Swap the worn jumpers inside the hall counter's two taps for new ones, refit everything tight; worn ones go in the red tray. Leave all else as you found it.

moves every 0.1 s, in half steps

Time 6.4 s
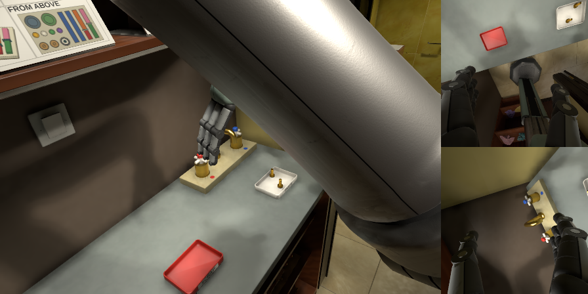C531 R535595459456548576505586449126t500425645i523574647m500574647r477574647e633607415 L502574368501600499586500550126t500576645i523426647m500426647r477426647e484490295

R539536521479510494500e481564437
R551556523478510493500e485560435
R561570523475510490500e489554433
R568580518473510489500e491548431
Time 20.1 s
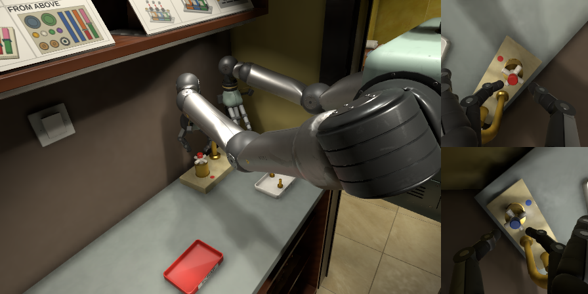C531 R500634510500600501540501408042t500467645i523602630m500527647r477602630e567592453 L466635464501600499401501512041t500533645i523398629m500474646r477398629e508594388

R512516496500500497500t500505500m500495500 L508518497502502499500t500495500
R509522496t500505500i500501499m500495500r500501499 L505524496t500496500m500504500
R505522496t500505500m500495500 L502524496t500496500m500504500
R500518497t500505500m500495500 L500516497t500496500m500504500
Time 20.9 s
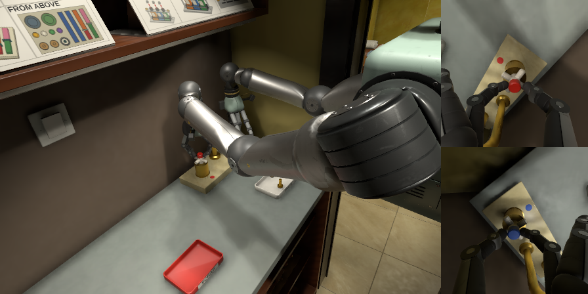C531 R501640510502600501540501408020t500478645i523601631m500516647r477601631e569594453 L467641464501600499401501513023t500524645i523397629m500483646r477397629e508596387

Rt500505500m500500499 Lt500496500m500499500
Rt500510497i500501499m500483493r500500499 Lt500496500
Rt500521490i500498502m500465480r500498502 Lt500496500
Rt500531482i500495504m500453466r500495504 Lt500499500m500503499
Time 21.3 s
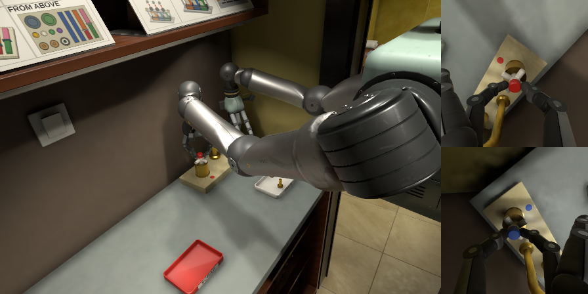C531 R501640510502600501540500408015t500481645i523600632m500514646r477599633e569594453 L467641464501600499401501513020t500520645i523397629m500482646r477397629e508596387

R502496496i500493506m500455467r500494505 Lt500487495i500504503m500522491r500504503
Rt500531482i500493506m500455467r500494505 Lt500476488i500506505m500538478r500506505
Rt500530483i500493505m500455468r500494504 Lt500469482i500506505m500544469r500506505
Lt500470483i500506505m500542470r500506505
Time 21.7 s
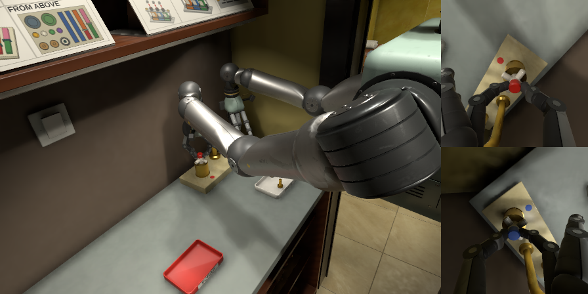C531 R501641510502600501540500408014t500482644i523592638m500513646r477591639e569594453 L467641464501600499401501513014t500518644i523402633m500486645r477402633e508596387

Lt500470483i500506505m500543470r500506505
Li500507505r500507505
Li500507504r500507504
L503492498i500507504r500507504
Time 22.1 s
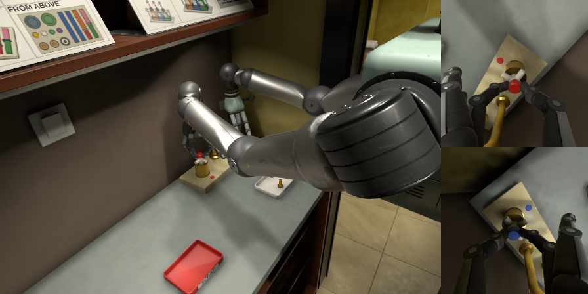C531 R501641510502600501540500408014t500482644i523586642m500513646r477585643e569594453 L467641464501600499401501513014t500517643i523409638m500486645r477409638e508596387

Ri500503498r500504498 L503486498i500507504r500507504
L503480498i500507504r500507504
L503476498i500507504r500507504
R502492496 L502478496
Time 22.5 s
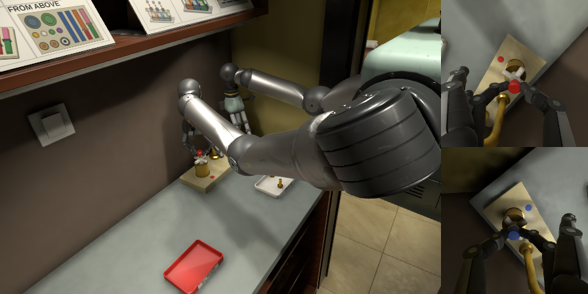C531 R501641510502600501540500408013t500482644i523586642m500513646r477588641e569594453 L467638464501600500401501513013t500517643i523418643m500486645r477418643e508596387

R502486496 L501488494
R502482496 L501490494
R502476496
R504480495
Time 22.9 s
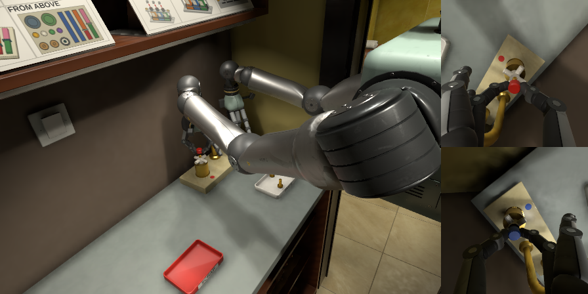C531 R501638510501600501540501408013t500483644i523586642m500514646r477589640e569594453 L467636464501600500401501513013t500517643i523421645m500486645r477421645e508595388

R502488496
R502492499
R502494499
hold
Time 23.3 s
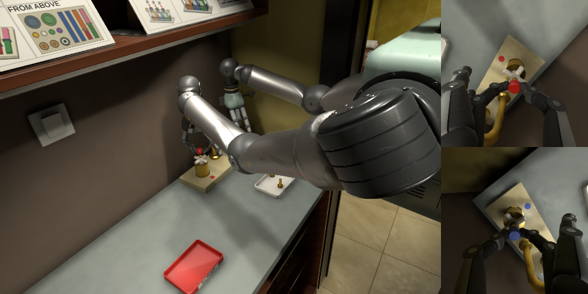C531 R501636510501600501540501408013t500483644i523586642m500514646r477589640e568593453 L467637464501600499401501513013t500517643i523421645m500486645r477421645e508595388

hold
hold
hold
R521498489504512505500 L483500475
R543498477506524508500 L464502452
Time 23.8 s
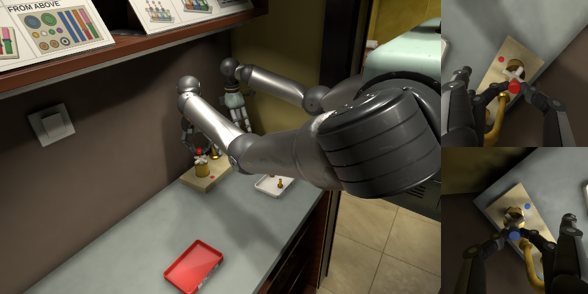C531 R503636510500600502537502407013t500483644i523587642m500514646r477589640e569596452 L466637463501600499401501513013t500517643i523421645m500486645r477421645e508596387

R556508465506532511500 L445514431
R553518457504536509500 L435526421502502499500
R549532452502540506500 L428538416
R541540448501542504500 L424548414
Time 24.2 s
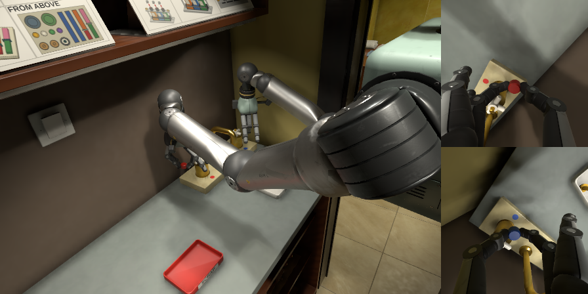C531 R514640501494600507510507401013t500483644i523587642m500514646r477589640e577614439 L452642446502600500401502513013t500517643i523421645m500486645r477421645e504603379

R529548445496542501500 L427556418t500472485i500501500m500544469r500501500
R517552447492540496500 L433556425
R507558450491538492500 L443560435498498501500
R497562457491532489500 L455558448
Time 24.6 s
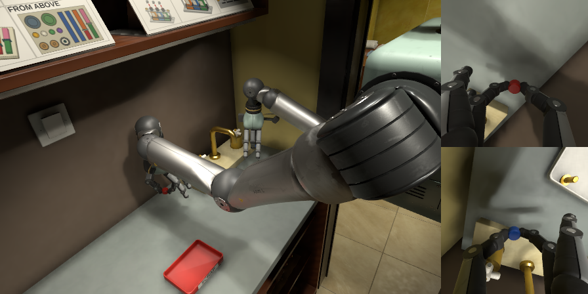C531 R518650491497600505482504402013t500483644i523587642m500514646r477589640e584622432 L438654432502600500401502513013t500517643i523422645m500486645r477422645e497608369

R496566475494518492500 L478552471
R501568492 L496548491
R506548501 L504532502
R504524502 L504516499
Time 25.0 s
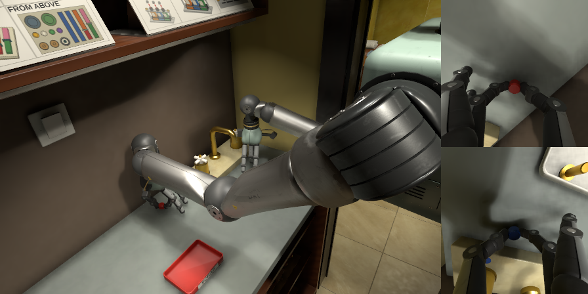C531 R518665487502600501471502404013t500483644i523587642m500514646r477589640e586624432 L433666427502600499401502513013t500517643i523422645m500486645r477422645e494609365

R502506499t500529484m500454466r500499500 L503504498
hold
Rm500454467r500498501
Rr500495503
